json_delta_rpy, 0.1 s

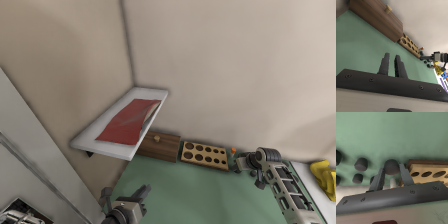R 499 -350 28, 38 4 -92, -10 99 0, 39. L 371 86 92, 81 -45 -37, -24 -84 49, 15. Base. Head 0 34. Camera 128 0 615, 83 0 -56, 0 -100 0

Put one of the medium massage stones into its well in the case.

{"right": {"position": {"x": 0.2, "y": -0.1, "z": 4.1}, "grip": 0.31}}
